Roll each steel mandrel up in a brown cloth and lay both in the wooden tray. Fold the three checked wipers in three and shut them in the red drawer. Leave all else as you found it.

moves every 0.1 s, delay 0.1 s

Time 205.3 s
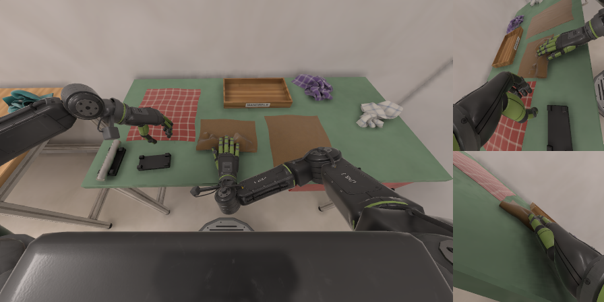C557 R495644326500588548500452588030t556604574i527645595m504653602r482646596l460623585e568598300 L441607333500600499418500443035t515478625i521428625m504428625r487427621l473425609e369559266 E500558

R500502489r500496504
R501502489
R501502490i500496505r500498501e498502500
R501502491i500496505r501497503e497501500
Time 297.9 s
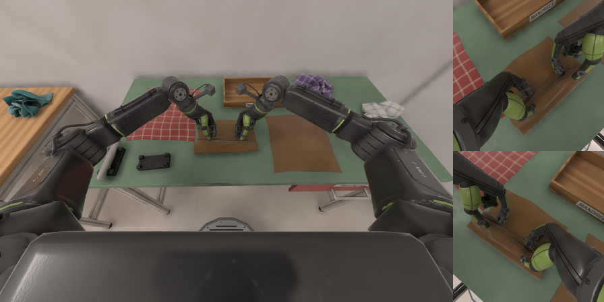C557 R511622345475581447474547584022t515529624i524565625m506566625r490540566l479539560e592575303 L483622347526581448474454415020t515470624i524435625m506435625r491460565l479461559e405580301 E500558

R500490497512496497500 L500490497512504503500
R500490496513496497500 L499490496513504503500
R501490495513496497500e508493497 L499491495513504503500
R501491494513496497500e508493497 L499491493513504504500
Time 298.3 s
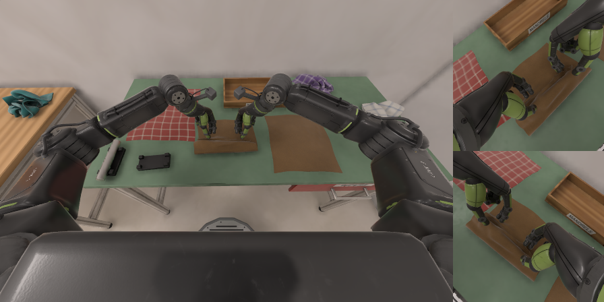C557 R512618345480589460471534589022t515529624i524565625m506566625r490540566l479539560e595573302 L483619347520589460472466410022t515472625i524435625m506435625r491460565l479461559e401578300 E500558

R501492493514496497500 L499492492514504504500
R502493492514496496500 L499493491514505503500
R501493491513496496500 L499494490513505503500
R501494490513496497500 L499494488512504504500
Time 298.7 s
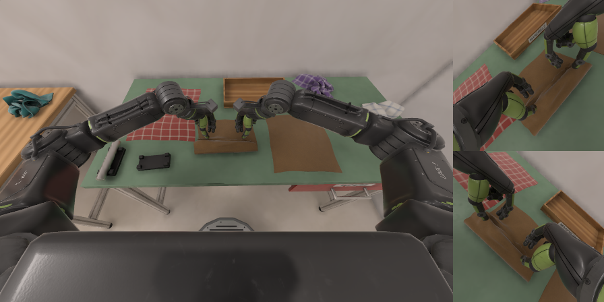C557 R513615343487597480466514593022t515529624i524565625m506566625r490540566l479539560e598571300 L482615345513597481466486407022t515472625i524435625m506435625r491460565l479461559e398577298 E500558

R502495489512496497500 L498495488512504504500e492497495
R503496488511496497500 L498496487512504503500
R503498488511497497500 L498497487511503503500
R502499487511497497500 L499498486510503503500
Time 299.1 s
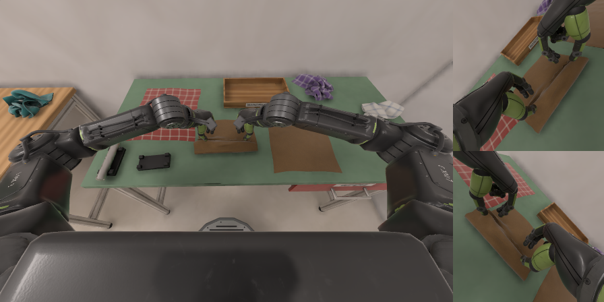C557 R514613340493600498461499592022t515529624i524565625m506566625r490540566l479539560e601571297 L481613341507600499461502408022t515472625i524435625m506435625r491460565l479461559e394577296 E500558

R501499488509497497500 L498499487509503503500
R502499490507497498500 L498499489508503502500
R501499493505498499500 L499499493
hold
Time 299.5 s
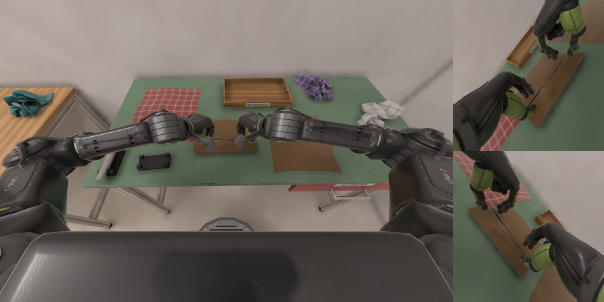C557 R515613336496599512457488589022t515529624i524565625m506566625r490540566l479539560e604573295 L480613336504599513457513411022t515472625i524435625m506435625r491460565l479461559e392578293 E500558

hold
hold
hold
R500499499 Lt515494499i501489502m500495502r500500502
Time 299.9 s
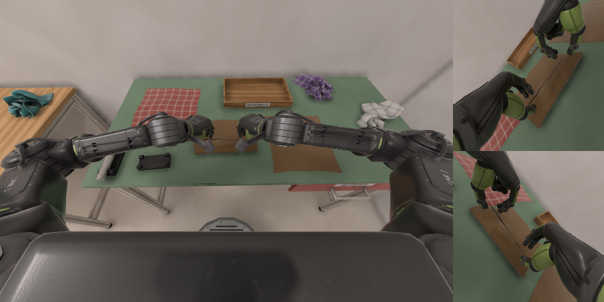C557 R515613335496599514456486589022t515529624i524565625m506566625r490540566l479539560e604573295 L480613336504599514456514411022t515472625i524435625m506435625r491460565l479461559e391579293 E500558

Lt539476491i503462498m501471505r499500516l500501504
Lt548458476i503440485m500439496r496474548l496493529
Lt533446462i501440472m498429481r492423546l487458544
Lt501446456i499466479m498445472r493403515l478425523
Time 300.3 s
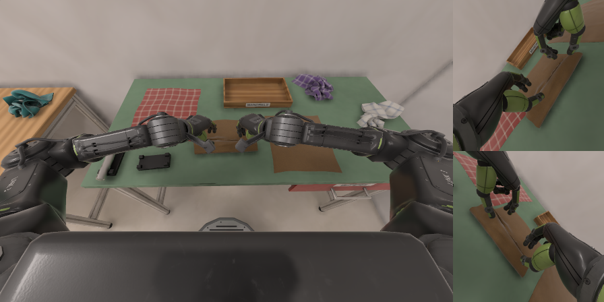C557 R515613335496599514456486589022t515529624i524565625m506566625r490540566l479539560e604573295 L480613336504599514456514411036t555450616i527396623m507402630r489459589l482461570e392579293 E500558

Lt488464471i499486488m498473479r497429486l483428496
Lt490484486i500493493l494460484
Lt495496498r500490491l501488491
Ri500501501 Lm500499499r499493493l503495495
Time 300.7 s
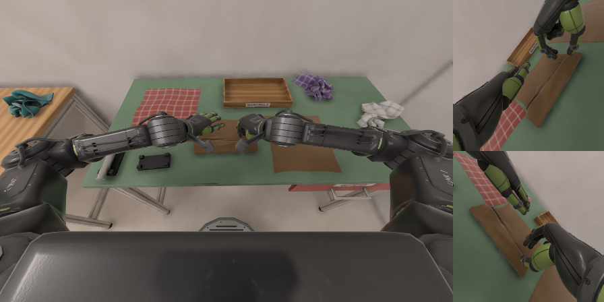C557 R515613335496599514456486589022t515529624i524565625m506566625r490540566l479539560e604573295 L480613336504599514456514411028t559397574i526361601m504348604r483363606l458385593e392579293 E500558

Rt515505500i501512502m500505502r500500501 Lt498500501
Rt538522492i503539498m501528505r499500517l500499504
Rt548541477i503563483m500560496r496527548l496506528 Ll500499499
Rt534554462i502559473m498570481r493579545l487539543
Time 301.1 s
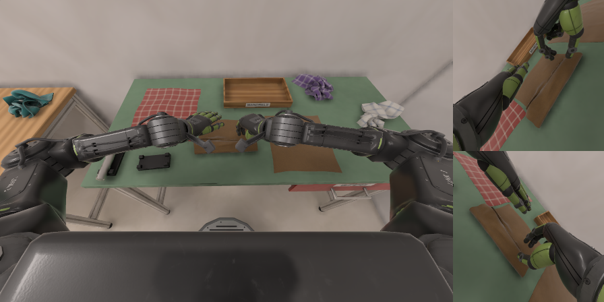C557 R515613335496599514456486589028t533535624i525582627m506575629r490539571l479539561e604573295 L480613336504599514456514411029t556396574i526357597m504346602r482355597l460378586e392579293 E500558

Rt502555458i500533479m497555472r493597513l478575523
Rt492535471r496573482l485574495
Rt487516488i500506493l494540484
Rt492504499i500505494m500503497r500511490l501513490
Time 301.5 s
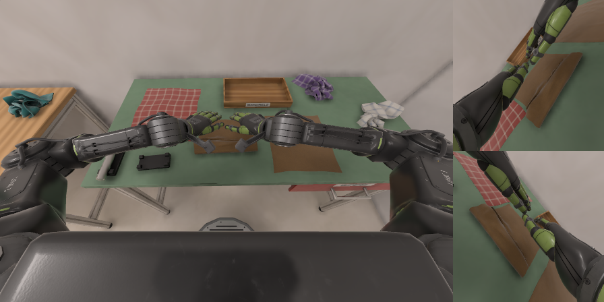C557 R515613335496599514456486589030t563599576i527638602m504650605r482634607l459609597e604573295 L480613336504599514456514411030t556396574i526357597m504346602r482355597l460377585e392579293 E500558

R500500498t495502500r500504496l501505495 L500500497501500500500
R501505491502500501500t498501500 L500504491503501499500
R502510484505499503500l501500499 L499510485505501497500
R502514481507498504500l501499500 L498514481507501496500
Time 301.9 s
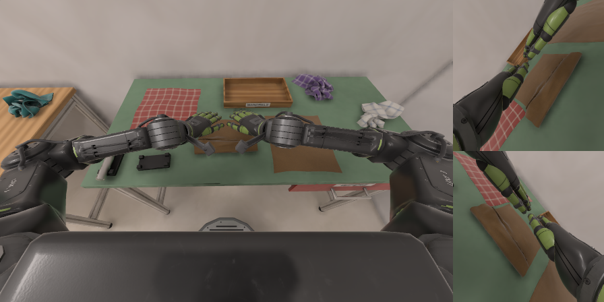C557 R515614334496599515456485589030t556604574i527643597m504653602r482645597l460621587e604574294 L480614334504599515456516412030t556396574i526357597m504346602r482355597l460377585e391579291 E500558

R502517481508498505500l501499501 L498516480508502495500
R502520483508498505500t501500500l499503496e511516477 L498518482508503495500
R502522485508498505500e511514477 L498520485509502494500
R502522488509498506500t501500500 L498521488509502494500
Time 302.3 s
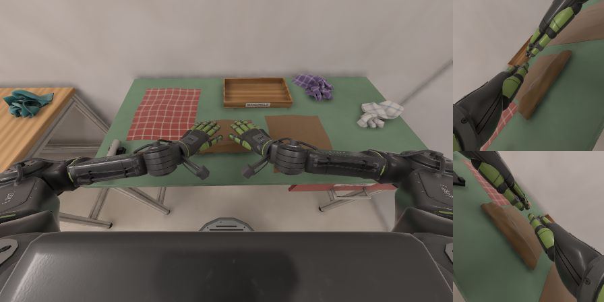C557 R515621327488596526455472585030t556604574i527643597m504653602r482645597l461619590e609581285 L479621327512596526455529415030t556396574i526356597m504347602r482355597l460377585e386585281 E500558

R502522491509498506500t499500500 L499522491509503495500
R502521494508498505500 L499521494508502495500
R501520497507498504500t499500500 L499520496507502495500
R501518500505499503500 L499518500e499506490
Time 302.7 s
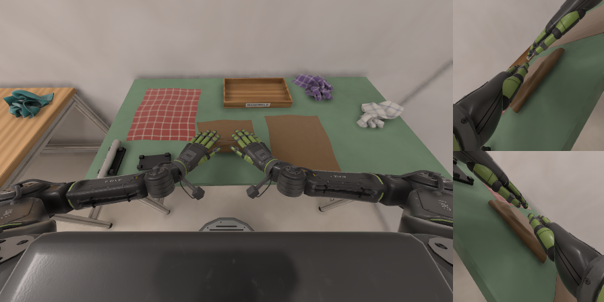C557 R516631324479591537456458579030t556604574i527643597m504653602r482645597l460620588e613588275 L479631324521590538456543421030t556396574i526356597m504347602r482355597l460377585e382591270 E500558

R500515502 L499515502e502504498
R500508502 L500508502e502502500
hold
hold
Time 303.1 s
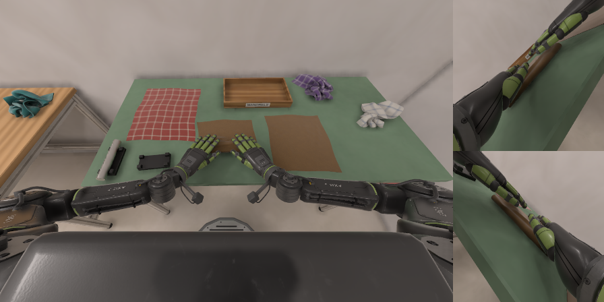C557 R516637324477588541456453577030t555604574i527643597m504653602r482645597l460621588e612591271 L479637325523588541456547423030t556396574i526356597m504347602r482355597l460377585e383593267 E500558

hold
R500503499 L500503499
R500506498 L500506498
R500507498 L500507498
R500507498 L500507498
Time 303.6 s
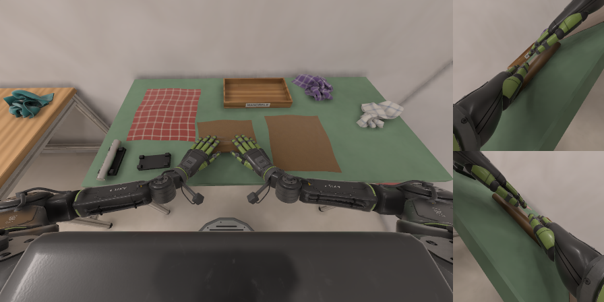C557 R516639324477588540456453577030t555604574i527643597m504653602r482645597l460621588e612592271 L479639324523588540456547423030t556396574i526356597m504347602r482355597l460377585e383594267 E500558

R500508498 L500507498
R500507498l500502497 L500507498
R500503499 L500504499
hold
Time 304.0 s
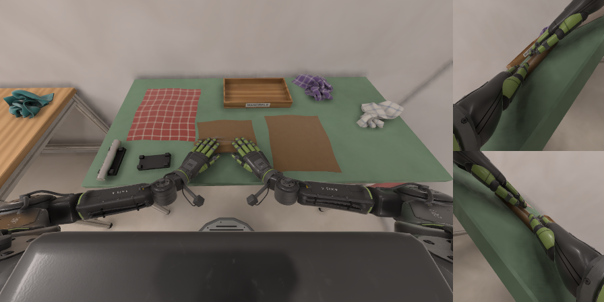C557 R516642324477588541456453577030t555604574i527643597m504653602r482645597l460621588e611593270 L479642324523588540456547423030t556396574i526356597m504346602r482355597l460377585e383595266 E500558

hold
R500500503 L500499504m500501501
R500499508 L500499508
R500499510 L500500510
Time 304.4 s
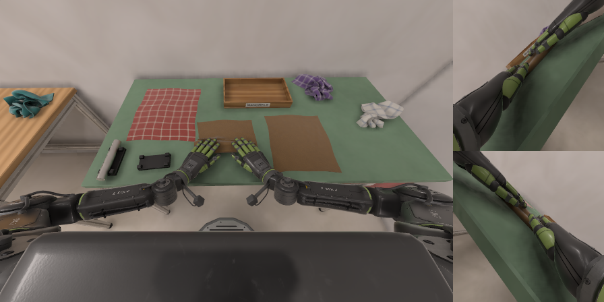C557 R516643324477588541456453577030t555604574i527643597m504653602r482645597l461621588e611594270 L479642325523588541456547423030t556396574i527356597m504346601r482355597l460377585e384596266 E500558

R500499510e499496508 L500500510
R500499510 L500500509
R500500509 L500500509i500502502
R500500509 L500501510500500500500
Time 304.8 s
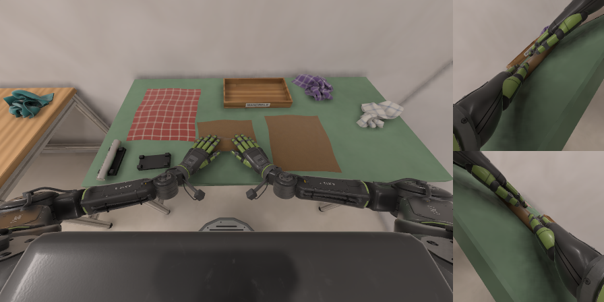C557 R516643329477588541456453577030t555604574i527644596m504653602r482645597l461621588e611592273 L479642329524588541456547424030t556396574i527355595m504347602r482355597l460377585e384595268 E500558

R500500509 L500501509i500503503
R500500510 L500501509
R500500509 L500500508
L500500505
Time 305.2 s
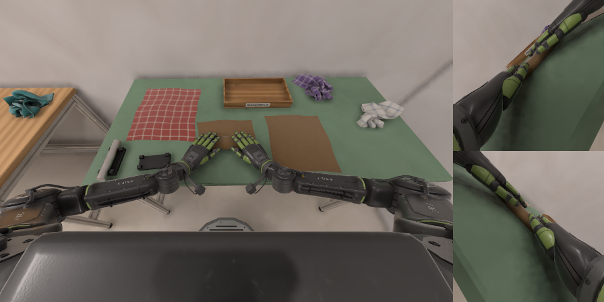C557 R516643333477588540456453577030t555604574i527644596m504653602r482645597l461621588e610592274 L479643334524588541456547424029t556396574i527357597m504347602r482355597l460377585e385595270 E500558

hold
R500499499 Li500499500
hold
hold
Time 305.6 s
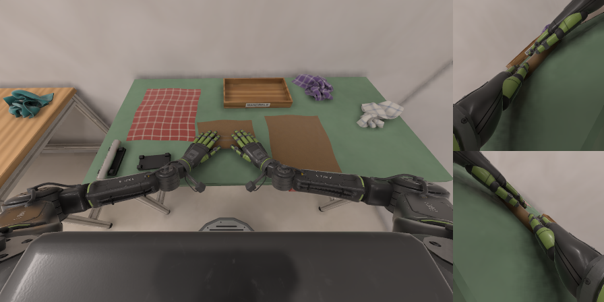C557 R516643335477588541456453577030t555604574i527644596m504653602r482645597l461621588e609592275 L479643335524588541456547424029t556396574i527357597m504347602r482355597l460377585e386595270 E500558

R500500502 L499500503i500500499e500497505
R500500506 L499501507
R500500509 L500501508i500500499
R500500509 L500502508i501499498
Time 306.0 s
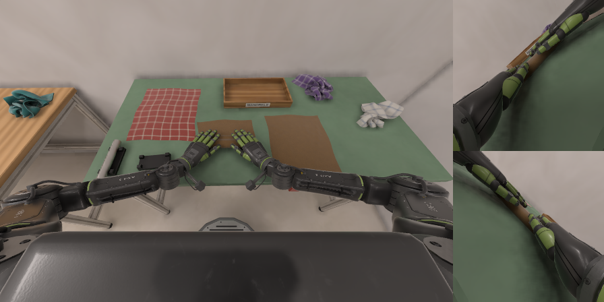C557 R516644336477588541456453577030t555604574i527644596m504653602r482645597l461621588e609592276 L479643336524588541456547424030t556396574i527356596m504347602r482355597l460377585e386595272 E500558

R500500508 L500502508
R500500508l500499501 L500502508i501499497
R500501509l499502497 L499503509i500499497
R500501510 L499503510i500499496
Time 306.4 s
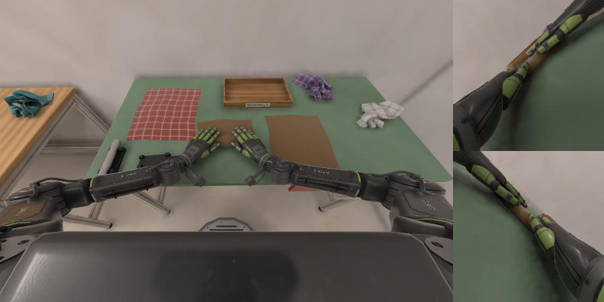C557 R516644340476588541456453576030t556604574i527644596m504653602r482645597l461621588e608592277 L479643340524588541456548424030t556396574i527356597m504347602r482355597l460377585e387595274 E500558

R501502510 L500503510t498500501i500498495
R500502509 L500503510t498500502i500499497
R500501505t499500502 Lt497500502i500501502
Rl500502497
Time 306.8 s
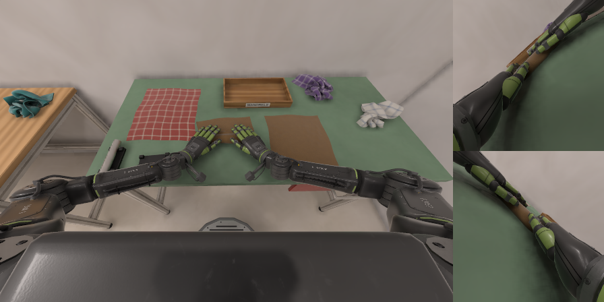C557 R516645344476588541456453576030t556604573i527644596m504653602r482645597l460621588e607592279 L479644344524588541456547424030t557396574i527355593m504347602r482355597l460377585e388595275 E500558

Rt498500502
Li500501502
R500499500 L500499500
R500495500 L500495500
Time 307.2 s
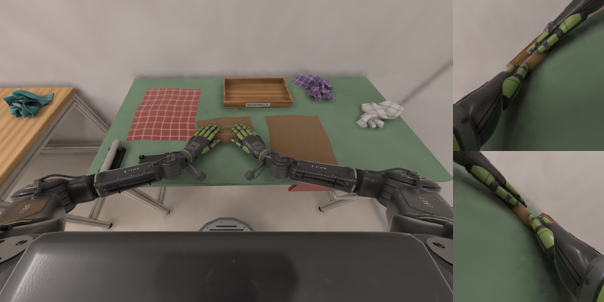C557 R516645344476588541456453576030t556603575i527644596m504653602r482645597l461620588e607592279 L479644345524588541456547424030t555396575i527356595m504347602r482355597l460377585e388595276 E500558

R500487499t498501500e503490506 L500487499i499502502
R500480497 L500480497i500501501
R499478495t501500499 L500478495t501500500
R500480489 L500479489
